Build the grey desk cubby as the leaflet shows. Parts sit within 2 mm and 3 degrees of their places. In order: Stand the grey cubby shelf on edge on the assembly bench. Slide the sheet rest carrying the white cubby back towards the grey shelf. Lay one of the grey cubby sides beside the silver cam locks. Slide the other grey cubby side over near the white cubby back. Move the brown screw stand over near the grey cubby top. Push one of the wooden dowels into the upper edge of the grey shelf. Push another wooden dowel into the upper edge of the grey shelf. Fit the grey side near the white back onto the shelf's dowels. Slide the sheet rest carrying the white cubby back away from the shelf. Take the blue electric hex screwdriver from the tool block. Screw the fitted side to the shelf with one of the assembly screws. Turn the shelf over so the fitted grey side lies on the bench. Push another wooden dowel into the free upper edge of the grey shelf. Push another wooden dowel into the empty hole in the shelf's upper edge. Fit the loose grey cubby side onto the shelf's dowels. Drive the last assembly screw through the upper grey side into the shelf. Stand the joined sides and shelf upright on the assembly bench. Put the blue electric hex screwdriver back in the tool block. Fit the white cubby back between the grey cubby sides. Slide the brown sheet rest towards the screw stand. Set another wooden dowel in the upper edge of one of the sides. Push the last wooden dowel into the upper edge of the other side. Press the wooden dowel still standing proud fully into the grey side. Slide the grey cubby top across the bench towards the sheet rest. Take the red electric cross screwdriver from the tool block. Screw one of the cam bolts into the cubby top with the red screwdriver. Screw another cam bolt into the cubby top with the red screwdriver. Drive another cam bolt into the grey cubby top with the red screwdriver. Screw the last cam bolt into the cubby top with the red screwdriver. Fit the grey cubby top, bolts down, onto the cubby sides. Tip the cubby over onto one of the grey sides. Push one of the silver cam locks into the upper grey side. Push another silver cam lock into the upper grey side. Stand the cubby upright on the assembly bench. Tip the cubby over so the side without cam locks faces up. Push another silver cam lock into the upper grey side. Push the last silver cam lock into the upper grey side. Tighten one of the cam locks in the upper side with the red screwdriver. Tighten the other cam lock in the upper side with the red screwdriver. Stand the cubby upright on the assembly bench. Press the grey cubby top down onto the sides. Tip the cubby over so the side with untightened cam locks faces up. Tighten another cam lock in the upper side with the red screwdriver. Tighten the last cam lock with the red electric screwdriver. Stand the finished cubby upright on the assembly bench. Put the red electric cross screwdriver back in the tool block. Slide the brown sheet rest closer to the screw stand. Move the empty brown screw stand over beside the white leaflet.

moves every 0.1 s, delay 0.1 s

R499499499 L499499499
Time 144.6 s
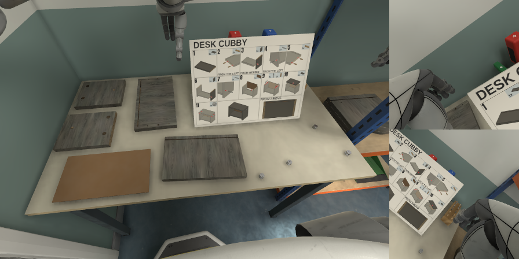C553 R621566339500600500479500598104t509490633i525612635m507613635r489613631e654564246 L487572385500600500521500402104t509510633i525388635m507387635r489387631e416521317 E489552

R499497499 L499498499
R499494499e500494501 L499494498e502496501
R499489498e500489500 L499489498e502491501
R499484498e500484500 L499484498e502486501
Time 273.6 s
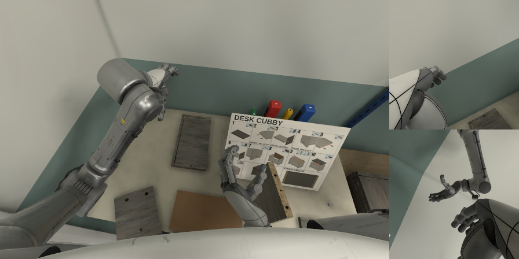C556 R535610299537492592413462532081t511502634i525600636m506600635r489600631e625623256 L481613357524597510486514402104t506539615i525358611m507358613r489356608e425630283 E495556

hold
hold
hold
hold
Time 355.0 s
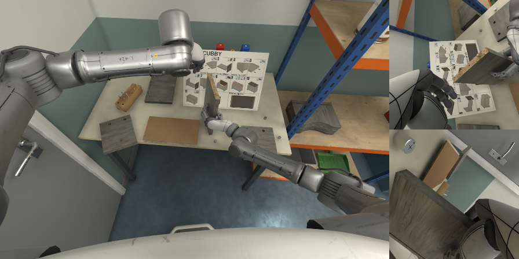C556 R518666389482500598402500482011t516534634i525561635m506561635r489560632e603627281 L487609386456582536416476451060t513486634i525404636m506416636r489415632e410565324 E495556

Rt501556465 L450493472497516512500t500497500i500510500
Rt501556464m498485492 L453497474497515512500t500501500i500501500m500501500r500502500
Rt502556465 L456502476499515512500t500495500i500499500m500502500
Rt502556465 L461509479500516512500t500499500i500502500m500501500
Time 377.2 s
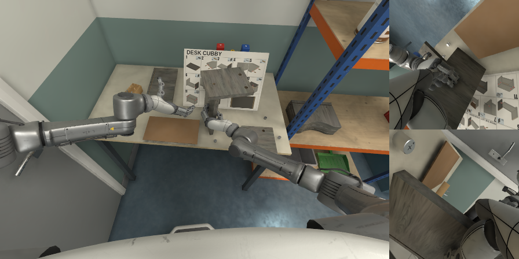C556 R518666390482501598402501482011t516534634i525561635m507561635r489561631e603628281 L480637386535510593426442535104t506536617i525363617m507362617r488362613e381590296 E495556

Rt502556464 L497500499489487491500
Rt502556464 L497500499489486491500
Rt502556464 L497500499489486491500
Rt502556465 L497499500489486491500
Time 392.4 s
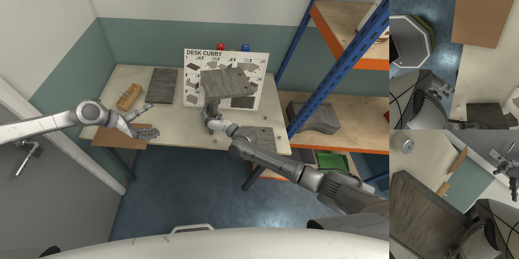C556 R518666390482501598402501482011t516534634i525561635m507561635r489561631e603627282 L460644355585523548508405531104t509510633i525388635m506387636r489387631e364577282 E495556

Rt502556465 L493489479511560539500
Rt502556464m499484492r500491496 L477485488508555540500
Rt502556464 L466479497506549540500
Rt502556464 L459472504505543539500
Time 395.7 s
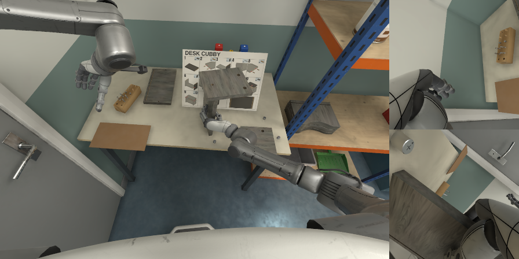C556 R517666388481500598402500481011t516534634i525561635m508561635r490561631e603628281 L419607352457584466562500421104t509510633i525388635m507387636r489387631e388526311 E495556

R494500493500498500500t504556464 B506502492
R493500493t504556464 B507502492
R493500492500498500500t504556464m498484491 B507503491
R492500491500498500500t504556464 B508503490
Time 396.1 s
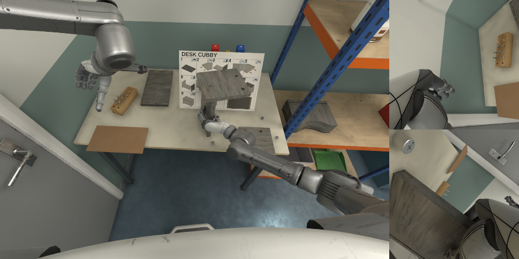C556 R514666386479500598402500479011t516534634i525561635m508561635r490561631e602628281 L419607352457584466562500421104t509510633i525388635m507387636r489387631e388526311 E495556

R492500491500498499500t504556464r499491496 B508503489
R491500490500498499500t504556464m496483491 B509503488
R491500490500497500500t504556465i493467480 B509503488
R490500489500497500500t504556464 B510503487
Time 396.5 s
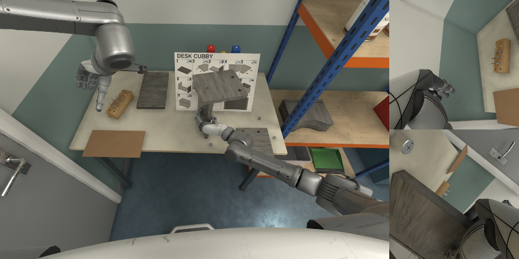C556 R510665383476500597403500476011t516534634i525561635m511561635r489561631e602629280 L419607352457584466562500421104t509510633i525388635m507387636r489387631e388526310 E495556

R490500488500497500500t504556464 B511503486
R490500487500497500500t505556464r500490496 B512504485
R489500486500497499500t505556464 B512504484
R488500486500497499500t505556464 B513504484
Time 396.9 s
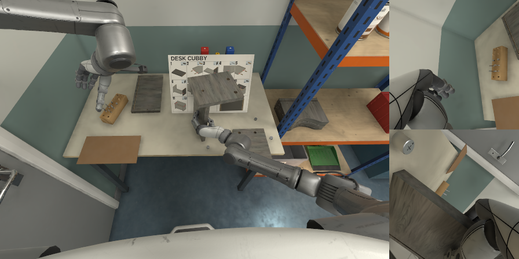C556 R506665379472500596404500472011t516534634i525561635m511561635r489561631e601629280 L419607352457584466562500421104t509510633i525388635m507387636r489387631e387526310 E495556

R488500485500497499500t505556464m495482490 B513504483
R488500484500496500500t505556464 B514505482
R488500484500496500500t505556464m497483491 B514505482
R488500483500496500500t505556464m503486493 B514505482
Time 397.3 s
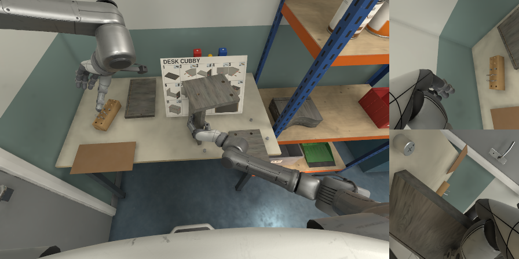C556 R501666373468501595405500468011t516533634i525561635m502560635r489560631e601630278 L419607352457584466562500421104t509510633i525388635m507387636r489387631e387526310 E495556

R486500483500496500500t505556464m504487494r501491496 B514505481
R486500482500496500500t505556464e499499503 B515505480
R486500481500496500500t505556464m502485492e500499503 B516505480
R487500481500496500500t505556464 B516505479
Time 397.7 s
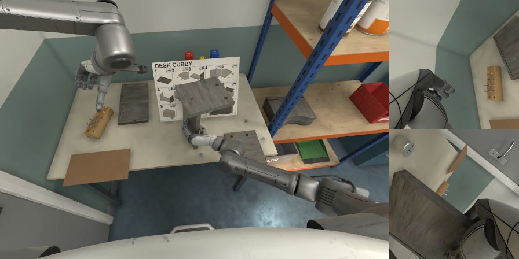C556 R495666367463500593407500463011t516534634i525561635m505561635r489560631e601630278 L419607352457584466562500421104t509510633i525388635m507387636r489387631e388526310 E495556

R488500481500496500500t505556464r500491496 B516505479
R488500480500496499500t505556464m498484491 B517505479
R487500479500495499500t505556464 B517505479
R487500479500495499500t505556464 B517506478
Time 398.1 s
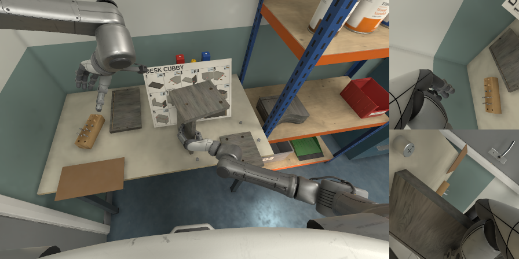C556 R489665360457501590409500457011t516534634i525561635m507561635r490560631e601631277 L419607352457584466562500421104t509510633i525388635m507387636r489387631e388526310 E495556

R488500479500496500500t505556464m499484492 B517506477
R488500478500496500500t505556464m499485492 B518506477
R488500478501495500500t505556464 B518505477
R489500478501495499500t505556464 B518505478
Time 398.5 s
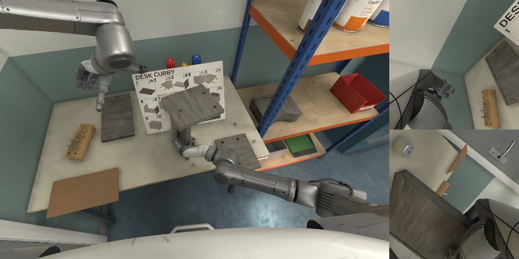C556 R484666352452501588412500452011t516534634i525561635m504561635r489560631e600631276 L419607352457584466562500421104t509510633i525388635m506387636r489387631e388526310 E495556

R489500478500495499500t505556464 B517506478
R489500477500496500500t505556464i494466480m502486493 B517506477
R489500477500496500500t505556464 B517506477
R490500477500495500500t505556464 B518505477
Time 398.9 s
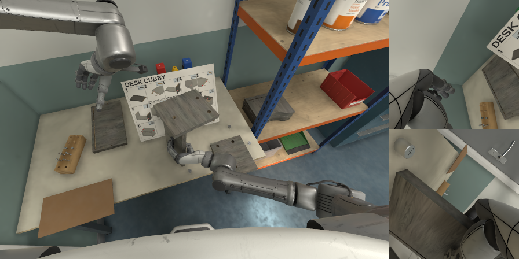C556 R479666343447501584416500447011t516534634i525561635m505561635r489560631e600632275 L419607352457584466562500421104t509510633i525388635m507387636r489387631e388526310 E495556

R491500477501495499500t505556464m500485492 B518506477
R491500478501496499500t505556464 B518506478
R491500478500496500500t505556464 B517506478
R491500477500495500500t505556464 L500499498 B517505478
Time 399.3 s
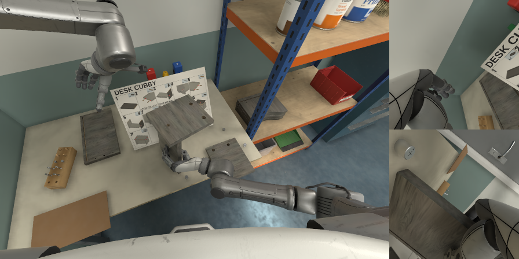C556 R474665335441501581419500441011t516534634i524561635m506561635r489560631e599633273 L419607352457584466562500421104t509510633i525388635m507387636r489387631e387526310 E495556

R492500478501495500500t505556464 B517505478
R493500478501496499500t505556464i494466479e500499502 B517505478
R493500478500496499500t504556464e500500501 B517505478
R493500478500496499500t504556464 B516505479
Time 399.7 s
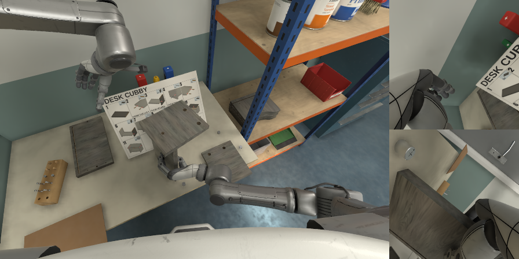C556 R471666326436501577423500436011t516534634i525561635m506561635r489559631e599633274 L419607352457584466562500421104t509510633i525388635m507387636r489387631e388526310 E495556

R494500478501496500500t504556464 B516505480
R495500478501496500500t504556464 B515505480
R495500479501496499500t504556464 B515505480
R495500480500496499500t504556464 B515505481
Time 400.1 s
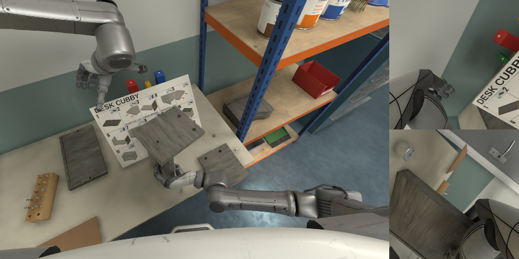C556 R468665318432500573427500432011t516534634i525561635m506561635r489560631e599633273 L419607352457584466562500421104t509510633i525388635m507387636r489387631e388526310 E495556

R496500480500496500500t504556464 B515505482
R496500481501496500500t504556464 B514505482
R496500482501497499500t504556464 B513505482
R497500482501497499500t504556464 B513504483
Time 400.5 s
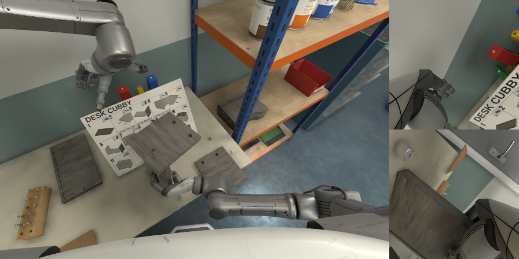C556 R465665310428500570430499428011t516534634i525561635m506561635r489560631e599633273 L419607352457584466562500421104t509510633i525388635m507387636r489387631e388526310 E495556

R497500482501497499500t504556464 B513504484
R498500483501497500500t504556464 B512504485
R498500484501497500500t504556464 B511504485
R498500485501497499500t504556464 B511503486
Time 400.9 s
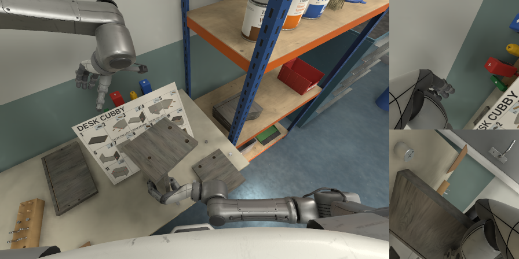C556 R464665304425500567433499425011t516534634i525561635m506561635r489559631e599634271 L419607352457584466562500421104t509510633i525388635m507387636r489387631e388526310 E495556

R498500485500497499500t504556464 B510503487
R499500486t504556464 B510503488
R499500487501498500500t504556464 B509503488
R499500487501498499500t504556464r500492497 B508503489
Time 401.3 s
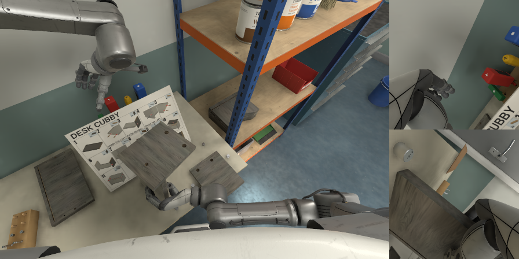C556 R462665298423501564436499423011t516534634i525561635m506561635r489559631e599634271 L419607352457584466562500421104t509510633i525388635m507387636r489387631e388526311 E495556

R500500489501498499500t504556464 B507503490
R500500489501498499500t504556464 B507502491
R500500490501498500500t504556464 B507502492
R501500492t504556464 B506502493
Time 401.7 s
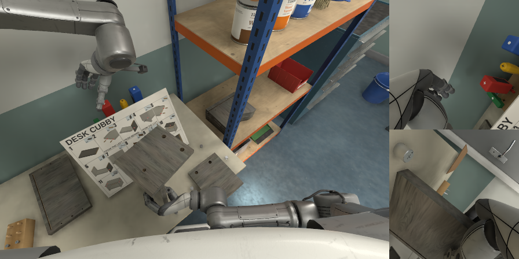C556 R462665294421501562438500421011t516534634i525561635m506561635r490560631e599634270 L419607352457584466562500421104t509510633i525388635m507387636r489387631e388526311 E495556

R501500493501499500500t504556464 B505502493
R500500493501499499500t504556464 B504501494
R500500494501499499500t504556464 B503501496
R501500495t504556464 B503501497
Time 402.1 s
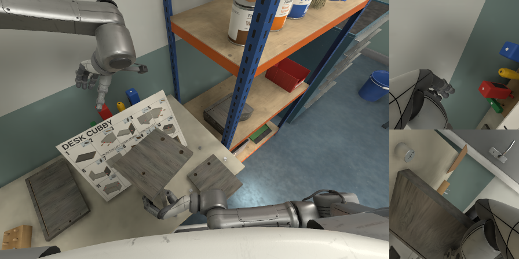C556 R461665291420501560440500420011t516534634i525561635m506561635r490559631e599634270 L419607352457584466562500421104t509510633i525388635m507387636r489387631e388526311 E495556

Rt504556464 B502501498
R501500497t504556464 B501500498
Rt504556464
Rt504556464
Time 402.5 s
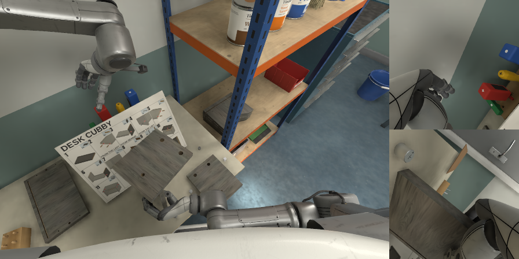C556 R461665290420501560440499420011t516534634i525561635m506561635r490559631e599634270 L419607352457584466562500421104t509510633i525388635m507387636r489387631e388526311 E495556

Rt504556464
Rt504556464
Rt504556464
Rt504556464
Rt504556464
Rt504556464
Rt504556464
Rt504556464
Rt504556464
R501499499500500500500t504556464 L502503505t501495501i500505501m500504500r500504500e504499503
Rt504556464m500486493 L503511516501501499500t501491501i500508501m500507500r500508500e513497508
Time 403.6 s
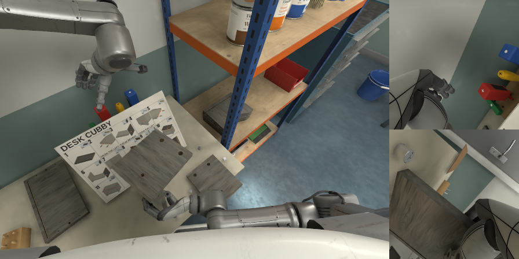C556 R461665290420501560440500420011t516534634i525561635m506561635r490559631e599634270 L419607352457584466562500421104t509510633i525388635m507387636r489387631e388526312 E495556

Rt504556464 L506518528502501497500t502489500i500511500m500510499r500510500
Rt504556464 L509521536502500497500t502490500i500510500m500511500r500510500
Rt504556464 L512522541501498497500t502490500i500510500m500511500r500510500
Rt504556464 L515522543501496498500t501495500i500509500m500511500r500511500
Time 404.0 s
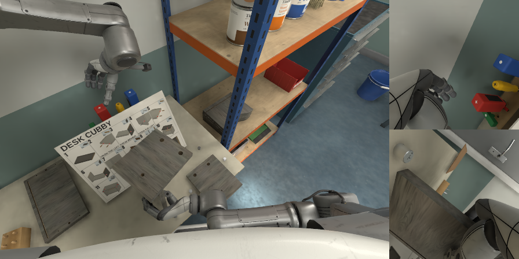C556 R461665291420501560440499420011t516534634i525561635m506561635r490560631e599634271 L421613363459585467562499421083t511498634i524400636m506398635r489398631e394528316 E495556

Rt504556464 L516522542501496499500t501495500i500503500m500505500r500505500
Rt504556464 L516523540500498501500t501496500i500503500m500505500r500504500
Rt504556464 L515522536500500502500t500497500i500501500m500501500
Rt504556464 L513520531500501502500t500490500i500506500m500503500
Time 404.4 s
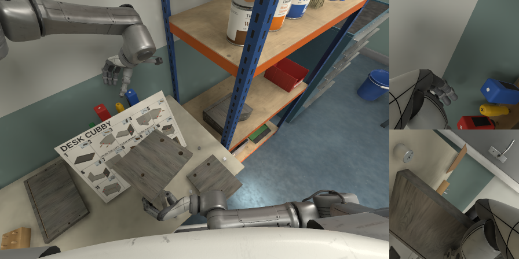C556 R461665290420501560440499420011t516534634i525561635m506561635r490560631e599634270 L427623380462585464566498425068t512491634i524407636m506407635r489407631e407538324 E495556

Rt504556464 L510516524501501502500t500499500i500501500m500501500
Rt504556464i493465479 L507512518501501502500t500494500i500503500m500503500
Rt504556464 L504507511501501502500t499504500i500498500m501500500
Rt504556464 L502503504m500499500
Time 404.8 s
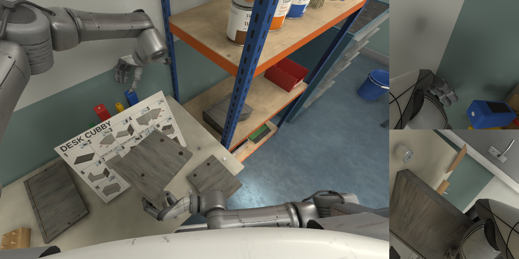C556 R461665290420501560440499420011t516534634i525561635m506561635r490560631e599634270 L431630391460584464565499424060t513486634i524410636m506410635r489408631e420547328 E495556

Rt504556464 Lm500499500
Rt504556464
Rt504556464
Rt504556464 L499504499t501497500i500503500m500503500r500504500
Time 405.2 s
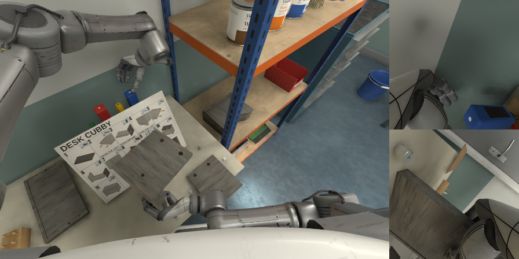C556 R461665290420501560440499420011t516534634i525561635m506561635r490560631e599634270 L431631393458584464565500424064t512489634i524409636m507409635r489408631e422548329 E495556

Rt504556464 L498515499t501496500i500504500m500504500r500505500
Rt504556464 L497523499t500499500i500500499m500501500
Rt504556464 L498524499t500493500i500503500m500502500
Rt504556464 L499523499t500499500i500501500m500501500
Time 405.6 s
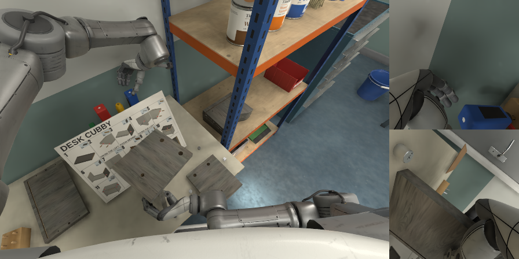C556 R461665290420501560440499420011t516534634i525561635m506561635r490560631e599634270 L430637393459584464565500424058t513486634i524412636m507412635r489413631e423552329 E495556

Rt504556464 L500524498t500495500i500504500m500502500
Rt504556464 L501527498t500502500i501500500
Rt504556464 L500529499
Rt504556464 L500527499i500499500
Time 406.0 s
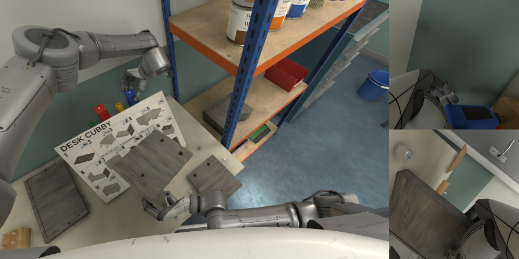C556 R461665290420501560440499420011t516534634i525561635m506561635r490560631e599634270 L430647393459584464565500424053t513483634i525414635m507414635r489413631e426559329 E495556

Rt504556464 L500522499
Rt504556464 L500514498
Rt504556464i493465479
Rt504556464
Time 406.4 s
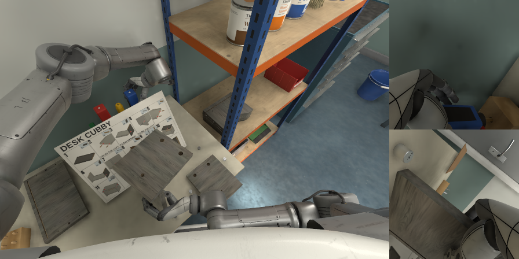C556 R461665290420501560440499420011t516534634i525561635m506561635r490560631e599634270 L430657393458584464565500424055t513485634i525413635m507414635r489413631e430566328 E495556

Rt504556464
Rt504556464
Rt504556464
Rt504556464 Lt500498500i500502500m500502500r500502500
Rt504556464 Lt501495500i500505500m500505500r500505500
Rt504556464 Lm500505500
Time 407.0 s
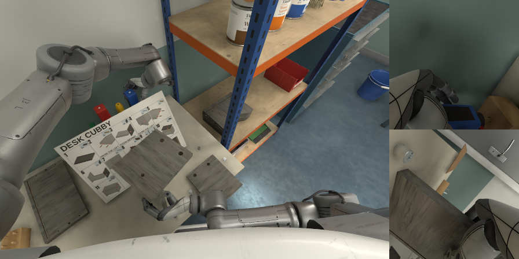C556 R461665290420501560440499420011t516534634i525561635m506561635r490560631e599634270 L430657393458584465565500424054t513484634i525414635m507415635r489414631e430567328 E495556

Rt504556464 Lt501495500i500505500m500505500r499505500
Rt504556464 Lt501496500i500505500m500505500r499505500
Rt504556464 Lt501496500i500505500m500505500r500505500
Rt504556464 Lt500501500i500505500m500505500r500505500
